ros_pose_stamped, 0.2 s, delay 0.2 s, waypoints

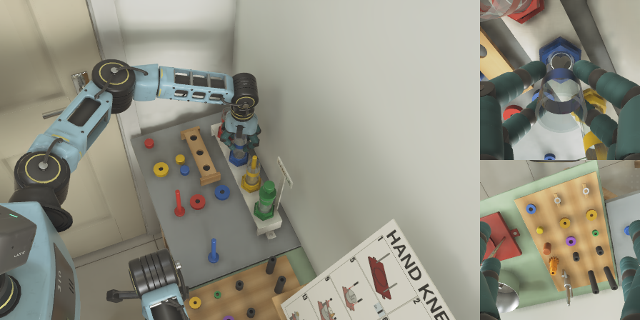R 284 29 282, 0 0 -100, 0 100 0, 112, tips 19 -66 131, 19 66 131, -19 66 131, -19 -66 131. L 484 516 129, 1 0 -100, 97 -22 1, 21, tips 20 18 131, 19 -19 131, -19 -17 131, -19 18 130. Base. Camera 359 -248 1308, 9 51 -85, 100 -8 5
right_pose: {position: {x: 0.2840, y: 0.0287, z: 0.2819}, orientation: {x: 0.000, y: -1.000, z: 0.001, w: 0.001}}
right_gripper: {position: 0.1117}
right_thumb: {thumb_x: 0.0186, thumb_y: -0.0659, thumb_z: 0.1312}
right_index: {index_x: 0.0186, index_y: 0.0657, index_z: 0.1312}
right_middle: {middle_x: -0.0186, middle_y: 0.0657, middle_z: 0.1312}
right_ring: {ring_x: -0.0186, ring_y: -0.0657, ring_z: 0.1312}
left_pose: {position: {x: 0.4842, y: 0.5161, z: 0.1288}, orientation: {x: 0.782, y: 0.623, z: 0.004, w: 0.001}}
left_gripper: {position: 0.0211}
left_thumb: {thumb_x: 0.0196, thumb_y: 0.0182, thumb_z: 0.1306}
left_index: {index_x: 0.0186, index_y: -0.0191, index_z: 0.1309}
left_middle: {middle_x: -0.0186, middle_y: -0.0172, middle_z: 0.1305}
left_ring: {ring_x: -0.0186, ring_y: 0.0184, ring_z: 0.1302}
base: {forward: 0.0000, left: 0.0000, turn_left: 0.000}

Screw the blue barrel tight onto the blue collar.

right_pose: {position: {x: 0.2836, y: 0.0288, z: 0.2820}, orientation: {x: 0.000, y: -1.000, z: 0.000, w: 0.001}}
left_pose: {position: {x: 0.4853, y: 0.5153, z: 0.1290}, orientation: {x: 0.411, y: 0.912, z: 0.002, w: 0.000}}
left_gripper: {position: 0.0218}
left_thumb: {thumb_x: 0.0195, thumb_y: 0.0187, thumb_z: 0.1305}
left_index: {index_x: 0.0186, index_y: -0.0188, index_z: 0.1307}
left_middle: {middle_x: -0.0186, middle_y: -0.0180, middle_z: 0.1305}
left_ring: {ring_x: -0.0186, ring_y: 0.0183, ring_z: 0.1303}
base: {forward: -0.0002, left: -0.0006, turn_left: 0.000}
